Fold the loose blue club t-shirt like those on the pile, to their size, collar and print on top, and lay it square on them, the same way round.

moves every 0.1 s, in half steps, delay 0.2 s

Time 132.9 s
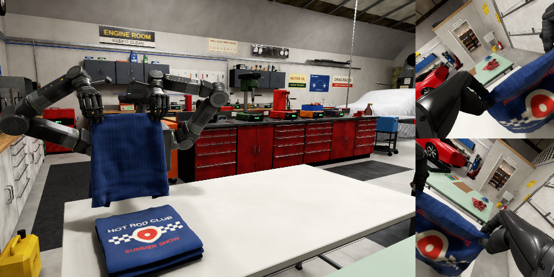C509 R398517490525595481552470420003t515535624i522553626m505554626r487548622l473549609e307521509 L444517513501595468464530589005t518469626i522450626m505448625r487453622l473451609e509494572

R504528492 L505526494
R506524491 L506524491
R507520490 L507520490
R509516486 L509516486
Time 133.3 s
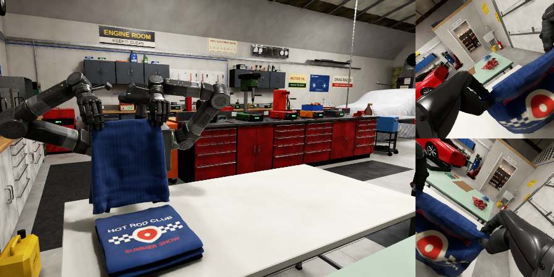C509 R399524488525595481552470420003t515535624i522553626m505554626r487548622l473549609e306524509 L444524512501595468464530589005t518469626i522450626m505448625r487453622l473451609e511496570

R511512482501500502500 L513512480
R515510474 L515510474503500500500
R519508469503500500500 L519508469504500502500
R521508465503500500500 L521510467
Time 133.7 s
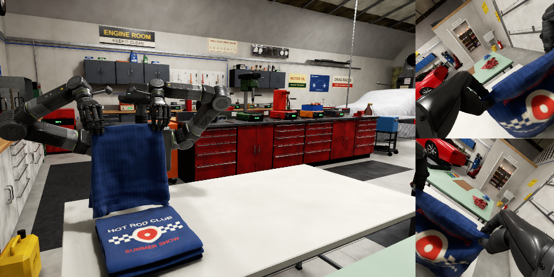C509 R401528484525595482553471420003t515535624i522553626m505554626r487548622l473549609e306526507 L446528507501595469464529589005t518469626i522450626m505448625r487453622l473451609e513499568

R521510465502500503500 L522510466501500502500
R522512466502500503500e516492488 L521512465504500502500e508514491
R521514465504502502500 L523514463504500502500
R521516462504500502500 L523518463504502502500
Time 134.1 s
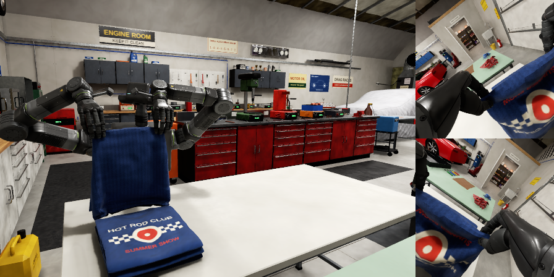C509 R405530477523596484553474420003t515535624i522553626m505554626r487548622l473549609e309526504 L450530501500596471464527589005t518469626i522450626m505448625r487453622l473451609e514502566

R521520462505500504500 L523522463507500502500
R523522463505500504500 L521522462507500502500
R521522465505500504500 L520522463504500502500
R519522466505500504500 L519522466504500502500
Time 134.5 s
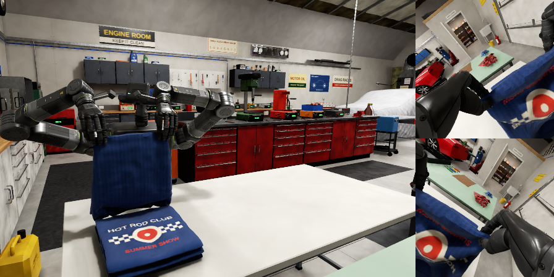C509 R410535468521597488554479418003t515535624i522553626m505554626r487548622l473549609e314526500 L455535491498597477464521591005t518469626i522450626m505448625r487453622l473451609e516507562

R519520469 L519520469504500502500
R519522469502500503500 L519522469504500502500
R517522470502500503500 L517524470504500502500e503514490
R517524470505502504500 L517524470504500502500
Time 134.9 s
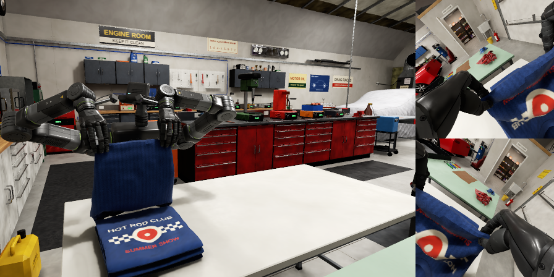C509 R413540460519598491554482418003t515535624i522553626m505554626r487548622l473549609e318526497 L459540484497598480463517591005t518469626i522450626m505448625r487453622l473451609e517512559

R517524470504502502500e519498489 L519524471504500502500
R519524471504500502500 L519524471504500502500
R517524473504500502500 L517526473504500502500
R517526473504500502500 L517526473505500504500
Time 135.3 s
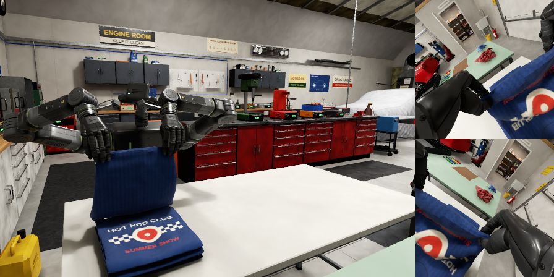C509 R416545454517598494554486417003t515535624i522553626m505554626r487548622l473549609e321527495 L462545478495598483463514592005t518469626i522450626m505448625r487453622l473451609e518514557

R516528471504500505500 L519526471505500504500
R517528470504500505500 L517528470506500501500
R516528471505500504500 L516528471506500501500
R517528473504500502500 L517528473504500502500
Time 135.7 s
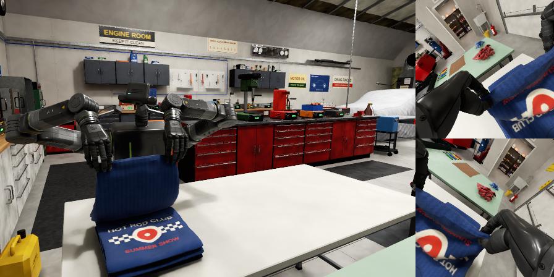C509 R420552447514599498555491417003t515535624i522553626m505554626r487548622l473549609e327528491 L466552471493599488463509592005t518469626i522450626m505448625r487453622l473451609e518519553

R517528473504500502500 L517528473504500502500
R517528473505500504500 L517532473505500504500
R517530473505500504500 L517532473505500504500
R517532473505500504500 L517532473505500504500
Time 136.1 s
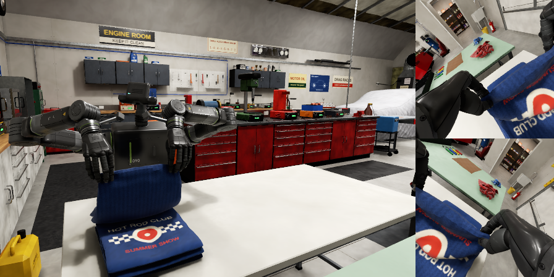C509 R424559441512599502555495417003t515535624i522553626m505554626r487548622l473549609e332530488 L469559464492599492463505593005t518469626i522450626m505448625r487453622l473451609e517524550

R516532471505500504500e529506489 L517530473506500501500e493514483
R515532474505500504500 L517532473506500501500e488512484
R514530475505502504500 L514530475504500502500e490518483
R509520486 L509520486504500502500
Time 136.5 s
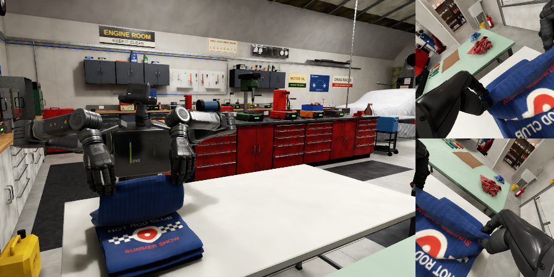C509 R427566435509599506555500417003t515535624i522553626m505554626r487548622l473549609e338532485 L472566458490599496463500593005t518469626i522450626m505448625r487453622l473451609e516527547

hold
hold
hold
L501496502
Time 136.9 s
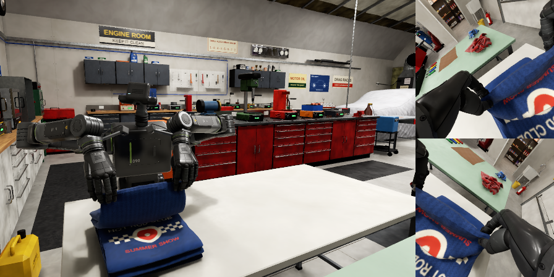C509 R428569433508599508555502416003t515535624i522553626m505554626r487548622l473549609e340533484 L473569456489599498463498593005t518469626i522450626m505448625r487453622l473451609e515529545

hold
hold
hold
hold
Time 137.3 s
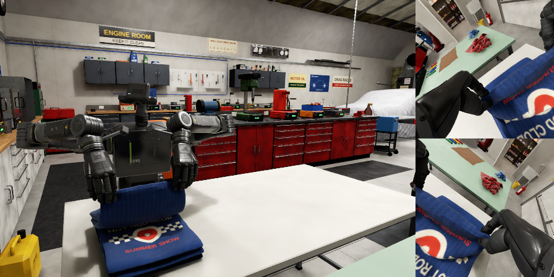C509 R428569432508599508554502416003t515535624i522553626m505554626r487548622l473549609e340533484 L473569456489599498463498593005t518469626i522450626m505448625r487453622l473451609e515529545

R500496503 L500496503
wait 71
R506508491501500502500 L507508492501500502500
R511520482505500504500 L511520482504500502500
R515528477505500504500 L515528477507500502500
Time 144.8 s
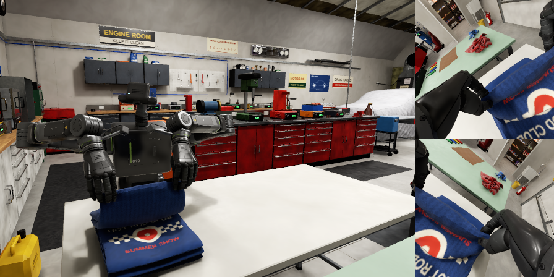C509 R428569432508599508554502416003t515535624i522553626m505554626r487548622l473549609e341533484 L473569455489599498463498593005t518469626i522450626m505448625r487453622l473451609e514530545

R515528477505500504500 L513528478507500502500
R512524479505500504500 L513524480505500504500
R511522482505500504500 L511524482505500504500
R511522482502500503500 L511522482504500502500
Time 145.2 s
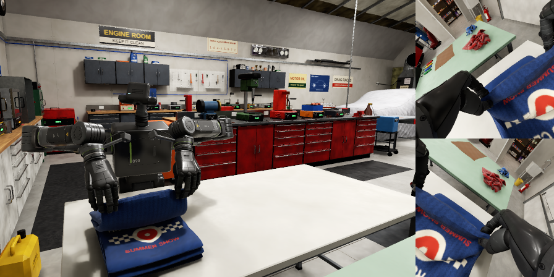C509 R431575427505599513554508416003t515535624i522552626m505554626r487548622l473549609e347536482 L476575450487599503463492592005t518469626i522450626m505448625r487453622l473451609e512534541

R513524483502500503500 L511524482506500501500
R510522483504500502500 L513522483504500502500
R511520484505500504500 L511522484504500502500
R511518484505500504500 L511520484504500502500
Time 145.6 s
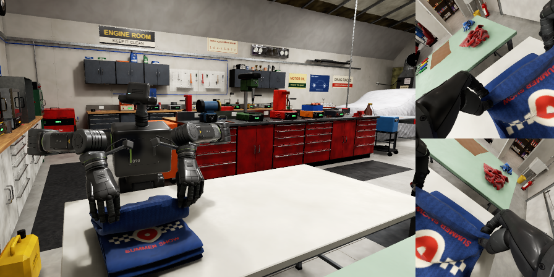C509 R433581423503599516554511417003t515535624i522552626m505554626r487548622l473549609e353538480 L478580446485599507463488592005t518469626i522450626m505448625r487453622l473451609e509537538

R509520486 L509518486504500502500
R509520486502500503500 L509520486504500502500
R508518487502500503500 L509520486504500502500
R509516488504500502500 L508518487504500502500
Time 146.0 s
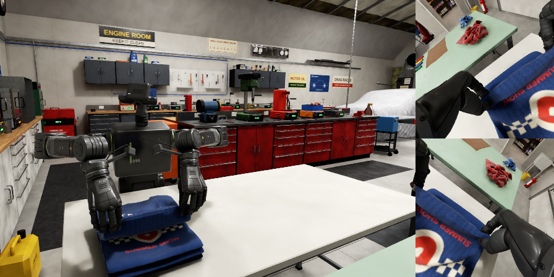C509 R435585420501598518554515417003t515535624i522552626m505554626r487548622l473549609e358540480 L480585443484598510463485592005t518469626i522450626m505448625r487453622l473451609e507540536

R508518487504500502500 L509518488504500502500
R509516488504500502500 L507516490503500500500
R507518490502500503500 L507516490503500500500
R507516490502500503500 L507516490504500502500
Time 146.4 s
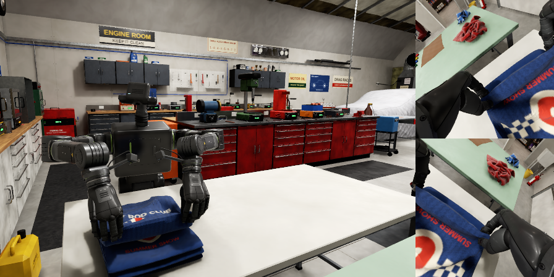C509 R437590416499598522554519418003t516535624i522552626m505554626r487548622l473549609e366543479 L482589440483598513463481591005t518469626i522450626m505448625r487453622l473451609e502544533

R506514491502500503500 L506516491504500502500
R502508496 L505508496
hold
R500496503500500500500
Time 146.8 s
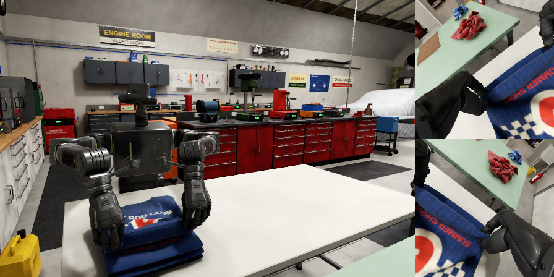C509 R438593414497597524554522418003t516535624i522552626m505554626r487548622l473549609e371545479 L483593437482597516464478591005t518469626i522450626m505448625r487453622l473451609e498546530

hold
hold
hold
hold
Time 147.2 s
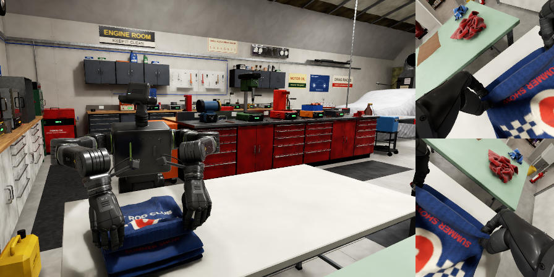C509 R438593414497597524554522418003t516535624i522552626m505554626r487548622l473549609e372545479 L483593437482597516464479591005t518469626i522450626m505448625r487453622l473451609e498546530

L500498503
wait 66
R501502502 L501502502
R502506499 L503506500
R503510498 L503510498
R503508498 L503510498
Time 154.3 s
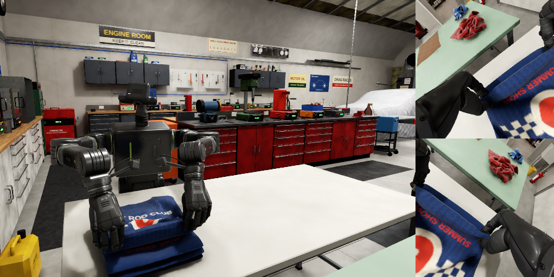C509 R438593414497597524554522418003t515535624i522553626m505554626r487548622l473549609e372546479 L483593437482597516464479591005t518469626i522450626m505448625r487453622l473451609e497546530

R503508498 L503510498
R502508499 L503508498
R502510499 L503508498
R503510498 L503508498
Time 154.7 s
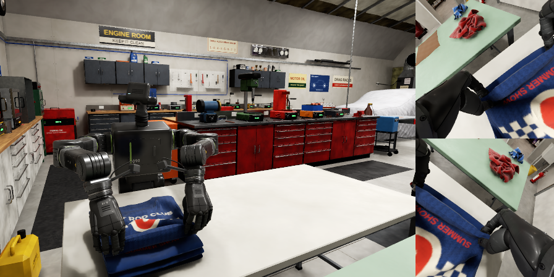C509 R438596412497597524554522418003t515535624i522553626m505554626r487548622l473549609e374547480 L484596436482597516464478591005t518469626i522450626m505448625r487453622l473451609e496548529

hold
hold
L501498504
hold
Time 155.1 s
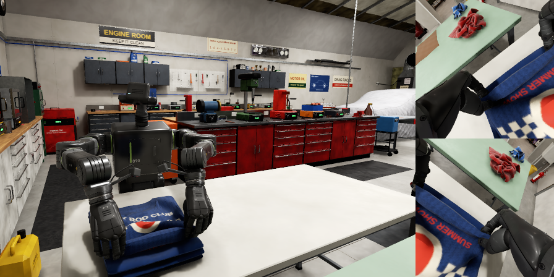C509 R439598412497597524554522418003t515535624i522553626m505554626r487548622l473549609e376548480 L484597435482597516464478591005t518469626i522450626m505448625r487453622l473451609e494549529

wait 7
R500496503497500500500 L501498502497500500500
R500496500495500496500t503526489i498484493m499495497r500505501l498505501 L501496502496500498500t498485495i499505498m499499499r500494501l498495502
R502494499494500495500t500502499i499506500m499512500r499520502l496519502 L503496500493500498500t497502499i500487502m499484501r498480502l497482503
R503496498494500495500t499480501i499523500m499521500r499528500l498527501 L502494499492500496500t497516499i499475501m500473500r498471502l499469501
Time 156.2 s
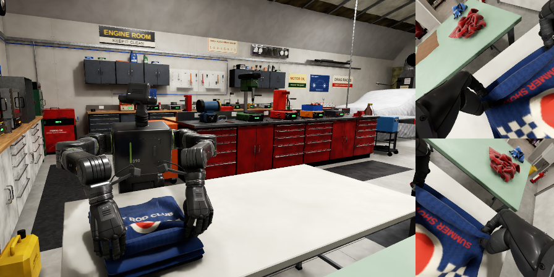C509 R439597411498597523554521418003t516535624i522553626m505554626r487548622l473549609e375548479 L484597435482597515463479591005t518469626i522450626m505448625r487453622l473451609e495549529

R503494498493500498500t499474501i498527499m500525500r500528500l501527499e494494499 L504494499493500498500t498520499i500471500r500475499e505494504
R502494499493500498500t499473499i498524498m500518499r502516498 L502494499493500498500t499519499i499477497r502486498
R503494500494500495500t500489499i499512498r501508499l502510498 L502494499492500499500t500508500m500493500r502491498l502492498
R501496502494500495500t500498499i500503499r501503499 L502494499492500496500t500502500i499496499
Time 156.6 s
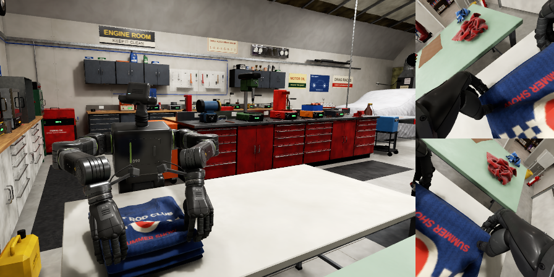C509 R439597410500598519554516418035t515521625i521571627m504573626r486574623l470575611e373548479 L485597434484598511463484592038t515481625i521430628m504425626r486426624l471423611e497548530

R502494499494500495500t500502500m500501500 L504496499493500498500
R502494499493500498500 L503496500493500498500
R504494499492500496500 L503496500493500498500
R503496500492500496500 L502494499493500498500
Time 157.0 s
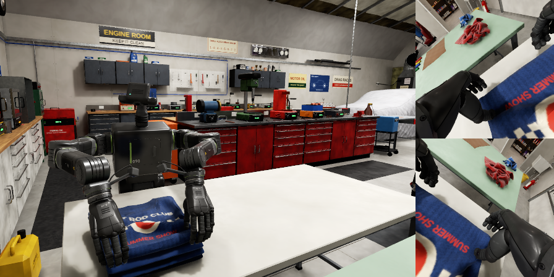C509 R440596409504599514555510417056t515511624i521582625m504582625r488583622l472584609e369547479 L485596433486599505463490592056t515489624i521418625m504418626r487418622l473416609e500547531

R502496499494500495500 L504494499493500498500
R502496499495500496500 L502496499492500499500
R502494499495500496500 L503496500490500497500
R502494499495500496500 L502496499492500496500
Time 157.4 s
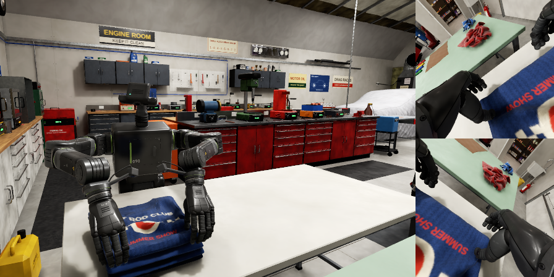C509 R441596408507599510555504417055t515511624i521582625m504582625r488583622l472585609e367548479 L486596432488599500463495593055t515489624i521418625m504418626r487417622l473415609e502547532

R502494499492500496500 L503494498493500498500
R502496499492500496500 L502494499493500498500
R502496499494500495500 L503496500493500498500
R503494500495500496500 L503494500493500498500
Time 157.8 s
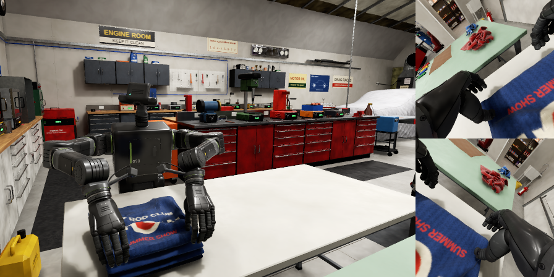C509 R441596407509599505555499416055t515511624i521582625m504582625r488583622l472585609e364548479 L486595430490599495463501593055t515489624i521418625m504418626r487417622l473415609e504547533

R501496502496500498500 L503496500
R501496502
hold
hold
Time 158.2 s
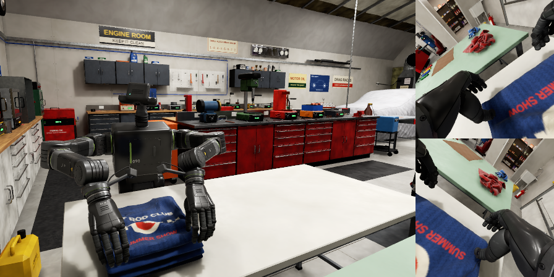C509 R442595406512599502555495417055t515511624i521582625m504582625r488583622l472585609e363548478 L487595430492599492463505593055t515489624i521418625m504418626r487417622l473415609e504547534

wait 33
R500482503t500499500i500501500m500502500r500501500l500501500 L501482504t500501500i500499500m500499500r500499500l500499500
R498466504t500493500i500507500m500507500r500507500l501506500 L501466504t500506500i500493500m500493500r500493500l500496500
R497456502t500490500i500510500m500510500r500510500l500508499 L502456506499500498500t500509500i500490500m500490500r500490500l500494499
R495458504498500501500t500492500r500508500 L503458508t500508500r500492500
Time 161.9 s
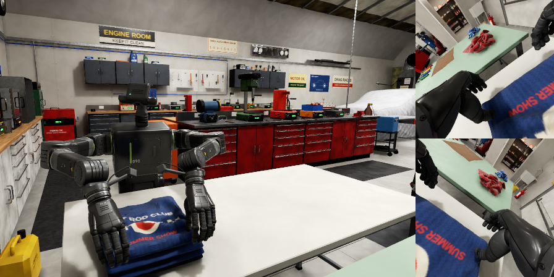C509 R442593406512599502555495417057t515511624i521582625m504583625r488583622l472585609e363547479 L487593430492599492463505593056t515489624i521418625m504418626r487417622l472415609e504545534

R494462505m500504500l500503499 L504460509
R494462505 L504464509
R488462507 L503464515502500499500e501480504
R482466513500500503500 L502466523e508474511
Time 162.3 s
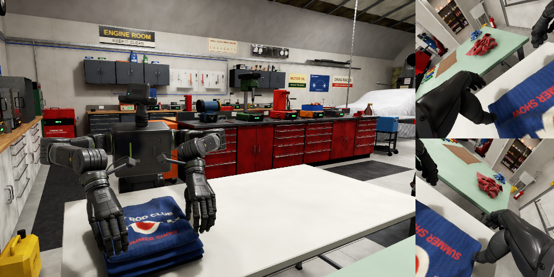C509 R441586406511599501555495417074t515502624i521592625m504592625r488592622l472592608e363544479 L487586431492599491463505593074t515497625i521409625m504409626r487408622l472409608e505543534

R474466522 L502464536502500499500
R467466529500500503500e462476506 L500468547502500499500
R459466535501500504500 L500466554503500498500
R452466540 L498468561
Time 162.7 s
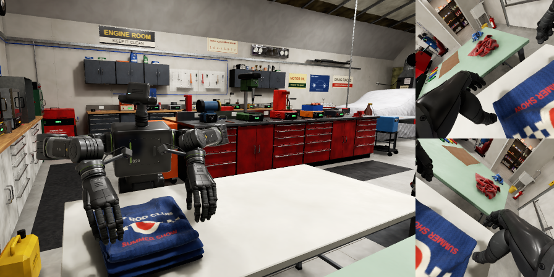C509 R437579408510599501555495417075t515502624i521592625m504592625r488592622l472594608e359540480 L488579435493599492463505593075t515498624i521408625m504408626r487408622l472409608e508537537

R448470544502500503500 L497470570504500499500
R446472548502502503500 L495472574504500499500
R447472549501500504500 L495472574504500499500
R447474549501500504500e443486520 L496474575504500499500e530478537
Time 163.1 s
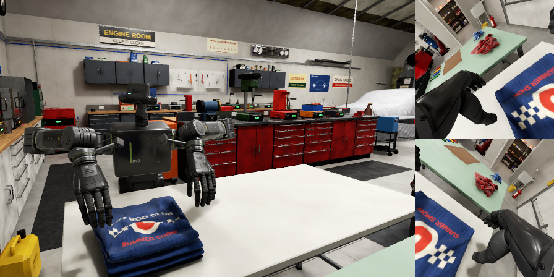C509 R426573417508600502555497416075t515502624i521592625m504592625r488592622l472594608e343535483 L487572449495600494463503593075t515498624i521408625m504408626r487408622l472409608e518532547

R448478548502500503500e447488522 L495478571504500499500e524476539
R452482546502500503500e451492521 L494482566504500499500e523484535
R453484544502500503500 L495484564504500499500e522488533
R456486542501500504500 L494486562504502499500
